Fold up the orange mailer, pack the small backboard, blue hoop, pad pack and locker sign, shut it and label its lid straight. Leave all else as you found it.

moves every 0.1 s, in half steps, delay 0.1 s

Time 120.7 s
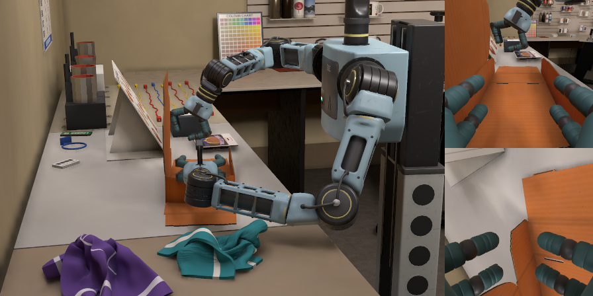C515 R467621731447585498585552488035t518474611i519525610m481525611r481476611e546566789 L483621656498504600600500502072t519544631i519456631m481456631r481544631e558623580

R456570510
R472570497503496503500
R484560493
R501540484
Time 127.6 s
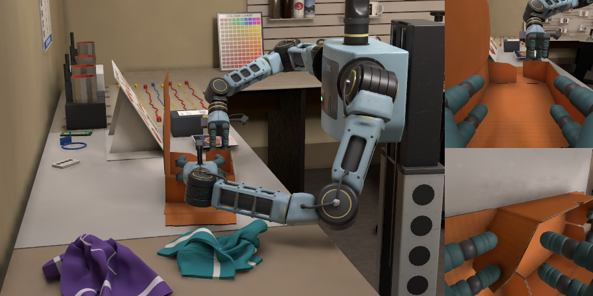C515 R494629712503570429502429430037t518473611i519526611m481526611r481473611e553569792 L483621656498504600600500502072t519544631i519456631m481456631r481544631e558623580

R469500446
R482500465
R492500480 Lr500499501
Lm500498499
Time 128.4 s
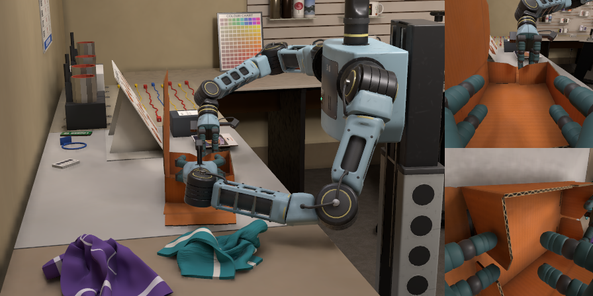C515 R488629702502570429502429430037t518473611i519526611m481526611r481473611e544570788 L483621656498504600600500502072t519544631i519456631m481456631r481543631e558623580

R503500475 Lr500501500
R506500458500496500500
R510500442500486500500
R518500436500476500500
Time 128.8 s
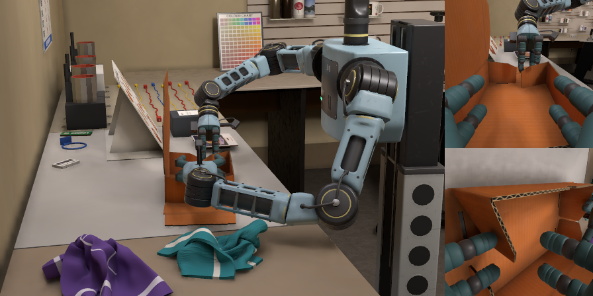C515 R489629699502571429503429430037t518473611i519526611m481526611r481473611e542571787 L483621656497504600600500503072t519544631i519456631m481455631r481543631e558623580

R531500438500468500500e453504467
R540500446500466500500e462500473
R541500462500472500500 Lr500501500
R521500484500488500500
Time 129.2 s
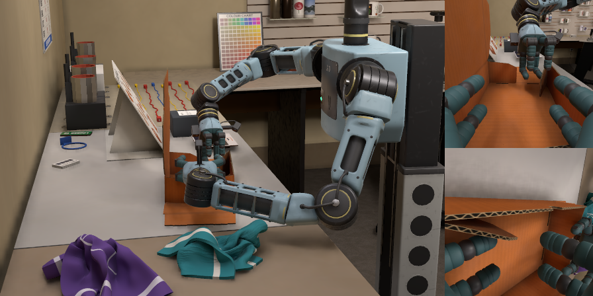C515 R493629688514571431514429431037t518473611i519526611m481526611r481473611e535571782 L483621656497504600600500503072t519544631i519456631m481455631r481544631e558623580

R484500516500512500500
R459500544500530500500 Lm500499500
R455500565500538500500
R467500572500534500500 Lr500502500
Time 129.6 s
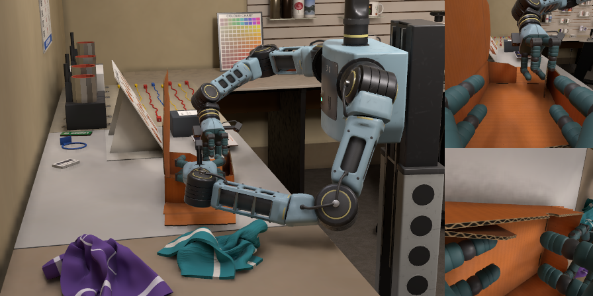C515 R493629689513571431513429430037t518473611i519526611m481526611r481473611e535571782 L483621656497504600600500503072t519544631i519456631m481455631r481544631e558624580

R482500566500522500500
R490500572501510499500
R493500592504500499500
R490502612508492497500e535488518
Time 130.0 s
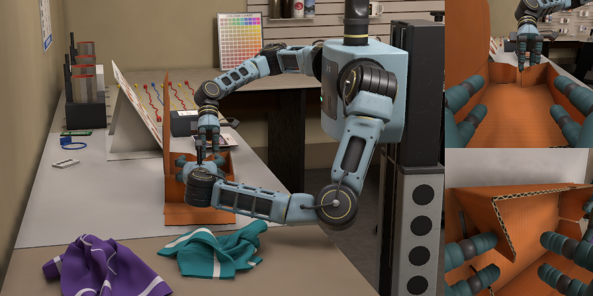C515 R488629701502571429502429429037t518473611i519526611m481526611r481473611e544571787 L483621656497504600600500503072t519544631i519456631m481455631r481544631e558624580

R483504624513486496500e517490508 Lr500501500
R476504626517482494500e501490501
R470504626520480494500e486494494
R469508619520480494500e479496490 Lm500499500
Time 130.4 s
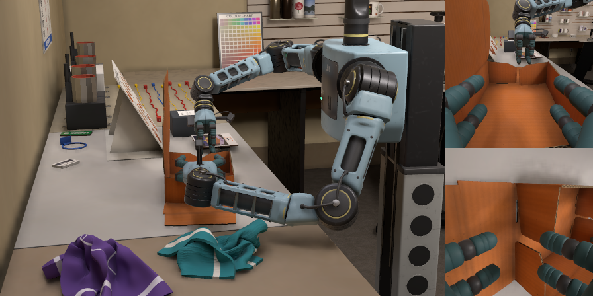C515 R486629722508575434506433426037t518473611i519526611m481526611r481473611e548569790 L483621656497504600600500503072t519544631i519456631m481455631r481544631e558623580

R472516607518482493500e472502486
R479526583516484493500e470504484
R486536554e475506486
R492536528507494499500
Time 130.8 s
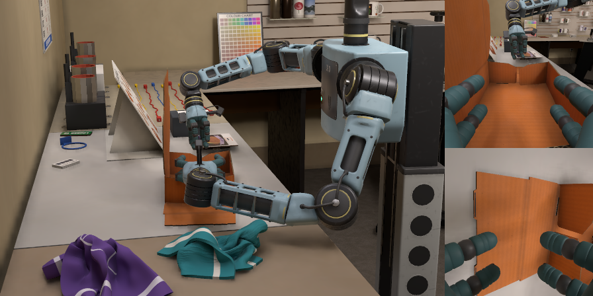C515 R482632741517580443511441420037t518473611i519526611m481526611r481473611e544569788 L483621656497504600600500503072t519544631i519456631m481456631r481545631e558623580

hold
Lm500499500
hold
hold
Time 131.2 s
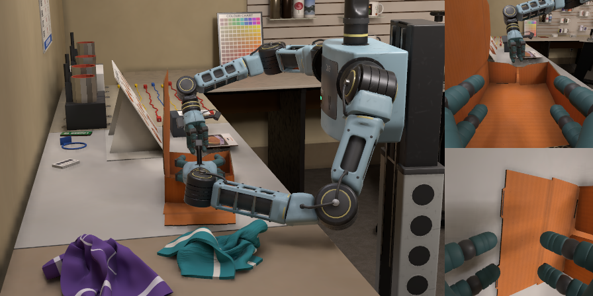C515 R481637745519581445513443419037t518473611i519526611m481526611r481473611e542570787 L483621656497504600600500503072t519544631i519456631m481456631r481545631e558623580

hold
hold
R500500497 Lr500500499
hold
R501498496
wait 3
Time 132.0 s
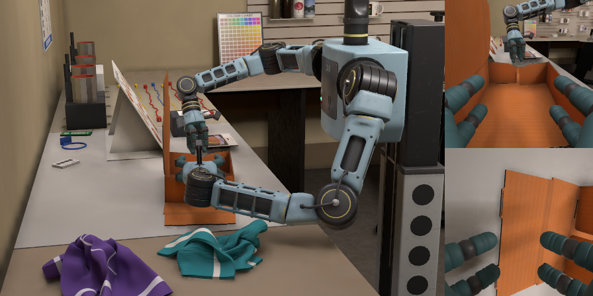C515 R481636745519582446513443419037t518473611i519526611m481526611r481473611e542570787 L483621656497504600600500503072t519544631i519456631m481456631r481543631e558623581

R499512493500506503500 Lr500502500
R497522489499510507500
R497524486499510507500 Lr500502501
R499518487
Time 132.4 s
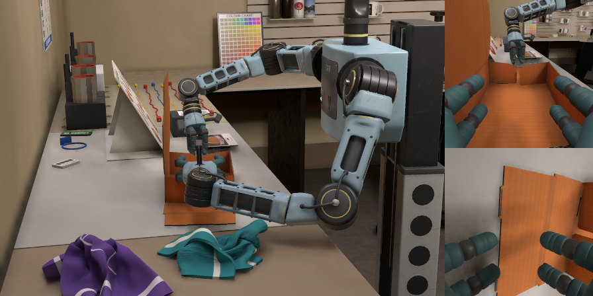C515 R480639744516582445512443419037t518473611i519526611m481526611r481473611e543570787 L483621656497504600600500503072t519544631i519456631m481456631r481544631e558623581

R500512486
R501508484
R500502486
R500500486
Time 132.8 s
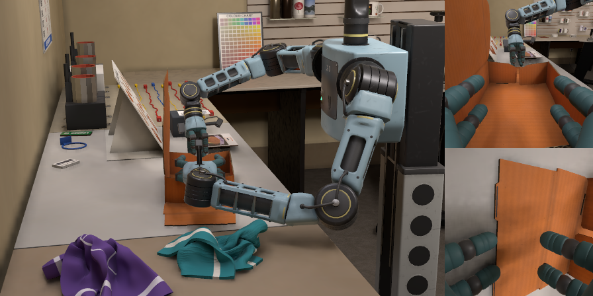C515 R480641742513582444511443419037t518473611i519526611m481526611r481474611e543571787 L483621656497504600600500503072t519544631i519456631m481456631r481545631e558623580

R500500486
hold
R501496487
R501492487
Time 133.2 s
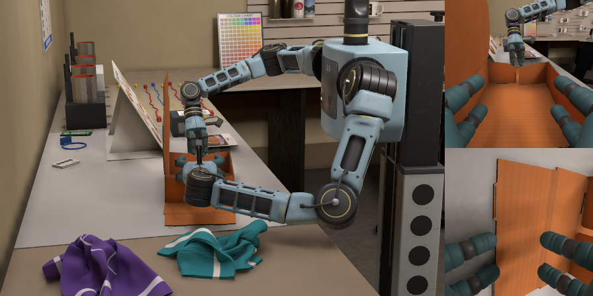C515 R480641741513582445510443418037t518473611i519526611m481526611r481473611e543571787 L483621656498504600600500502072t519544631i519456631m481456631r481545631e558623580

R503490489499498501500
R501488490497498506500r500502499 Lr500499499
R503490492496498513500r500502498
R504492490496498521500r500503498
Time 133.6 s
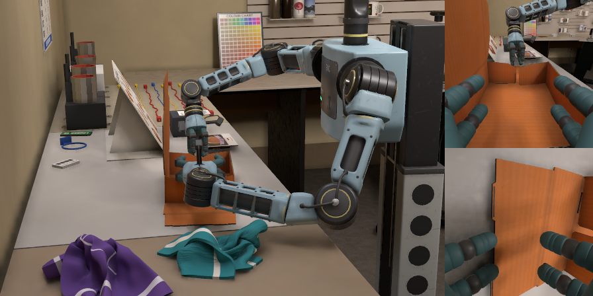C515 R480639741512582444511443418037t518473611i519526611m481526611r481472612e544571788 L483621656498504600600500502072t519544631i519456631m481456631r481545631e558623580

R506496492494498528500r500503497
R506498492493498530500
R506500492493500533500r500504497
R504502490494502534500r500503497 Lm500498499r500500501
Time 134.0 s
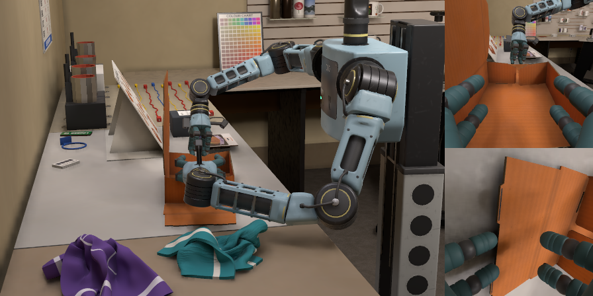C515 R480638741498581442521443420037t518473611i519526611m481526611r481473612e550570791 L483621656498504600600500502072t519544631i519456631m481456631r481544630e558623580

R503504489496508533500
R501504487496514527500 Lr500501501
R503504489497512517500r500502498
hold
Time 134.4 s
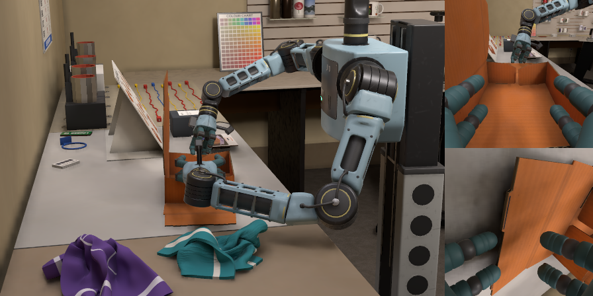C515 R480639740481578441526446420037t518473611i519526611m481526611r481474610e559569793 L483621656498504600600500502072t519544631i519456631m481456631r481544631e558623580

Lm500498500
Rr500501499
hold
Lm500498500r500499500
R499500490500504500500r500501500
R492502486499514501500 Lm500498500
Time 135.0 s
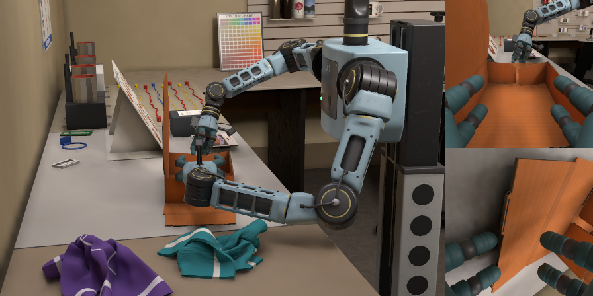C515 R480639740476577441525446420037t518473611i519526611m481526611r481474610e561569794 L483621656498504600600500502072t519544631i519456631m481456631r481545631e558623580

R489502483500524503500
R489502483500530503500r500501500
R492500483500532500500
R493500484500536500500
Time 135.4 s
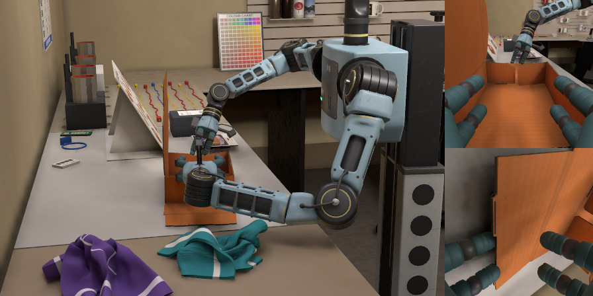C515 R478639739468577445516447417037t518473611i519526611m481526611r481474611e562569794 L483621656498504600600500502072t519544631i519456631m481455631r481544631e558623580

R492500486499538499500
R490500490497538497500
R489500492494536492500
R489498494493532482500 Lm500499500
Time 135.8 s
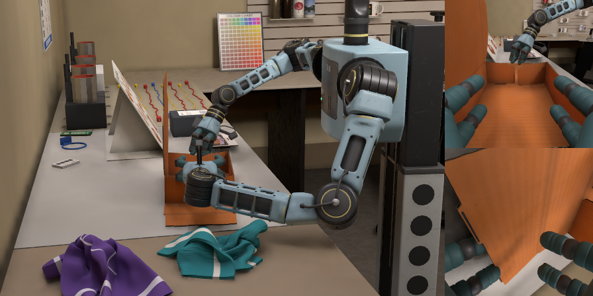C515 R477639738458577452499447415037t518473611i519526611m481526611r481474610e564568794 L483621656498504600600500502072t519544631i519456631m481455631r481544631e558623580

R490496496489520472500
R492494494487506465500t500501499r500500501
R494492492486492463500r500499501
R497490486489482469500
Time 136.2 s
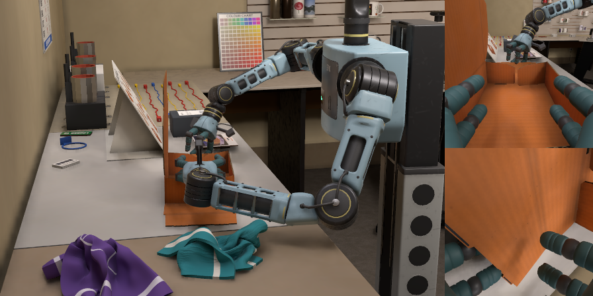C515 R475639738462580454477444420038t519473611i519526611m481526611r481475610e561569794 L483621656498504600600500502072t519544631i519456631m481455631r481544631e558623580

R500490486492480477500r500499501
Lm500499500
R500496494
R500498497499498499500
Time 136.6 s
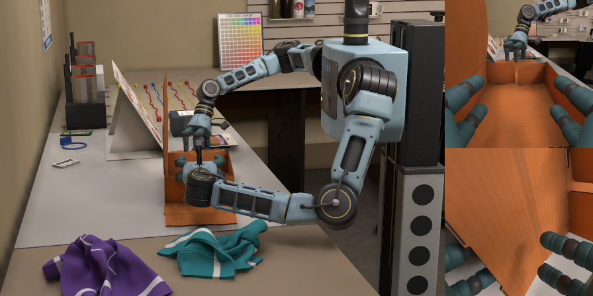C515 R475637736479582447477443421037t518474611i519526611m481526611r481473611e555570792 L483621656498504600600500502072t519544631i519456631m481456631r481544631e558623580

hold
hold
hold
R501494487496484499500
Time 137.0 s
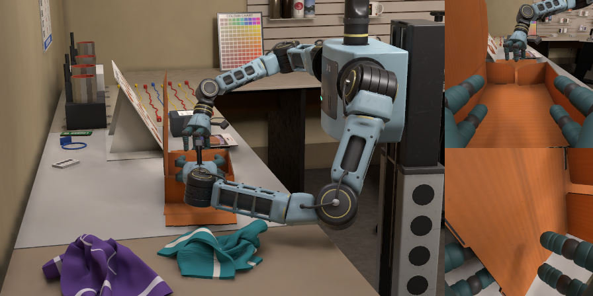C515 R475637736480582446477442422037t518474611i519526611m481526611r481473611e554570792 L483621656498504600600500502072t519544631i519456631m481456631r481544631e558623580

R504484473492468494500e470498490
R507464462487458496500e465496487 Lr500501500
R507440456484458499500
R508424446480462500500
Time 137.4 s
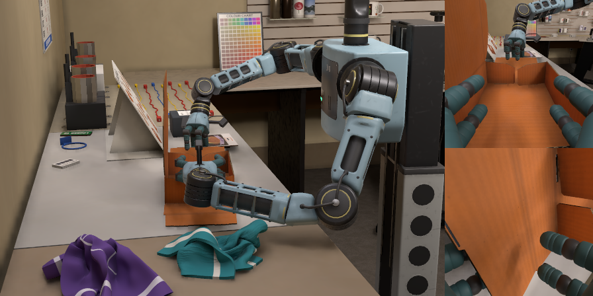C515 R476636733487580442485440421037t518474611i519526611m481526611r481473611e551570791 L483621656498504600600500502072t519544631i519456631m481456631r481544631e558623580

R510416436477468500500
R508418426473478499500
R506424418470490499500
R506436412467496499500 Lm500499499
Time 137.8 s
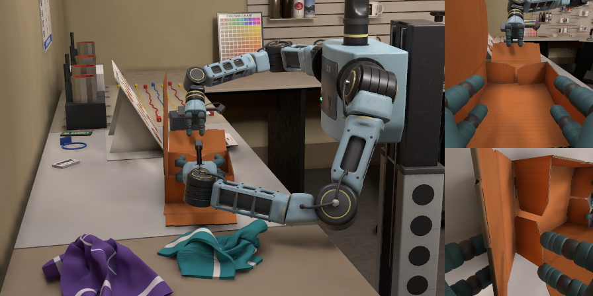C515 R478621722502571430503430429037t518474611i519526611m481526611r481473611e546569789 L483621656498504600600500502072t519544631i519456631m481456631r481545631e558623580

R506448409465500499500
R506462415463500497500t500500501e482506490
R504478425465500499500r500501499 L500512503
R504494434473500499500 L500510503504500499500
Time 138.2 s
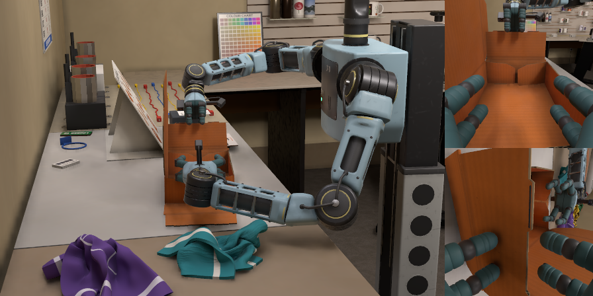C515 R479611707504556417503417444037t518474611i519526611m481526611r481473611e544570787 L483621656498504600600500502072t519544631i519456631m481457631r481545631e558623580

R503508446479500499500t500500499 L500508503m500498500r500500501
R501518479484500499500 L501506501506500497500
R499528513487502499500 L500504500504500496500r500499500
R499540535492502500500r500499501 L500502500504500496500m500498500
